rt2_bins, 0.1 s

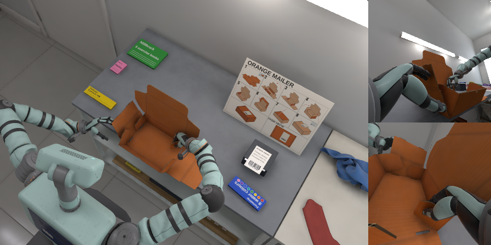R 562 -83 866, -21 32 -92, 60 79 14, 0, tips 13 36 104, 17 45 106, 3 44 104. L 432 188 900, 17 -94 -30, -72 9 -69, 70, tips 12 2 104, 18 -81 105, 3 -81 105. Base. Camera 16 -489 2300, 40 27 -87, 57 -82 1

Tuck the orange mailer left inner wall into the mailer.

0 128 128 128 128 128 128 255 128 128 128 128 128 128 128 128 128 127 122 129 123 133 130 33 128 128 128 127 128 128 128 128 128 128 128 128
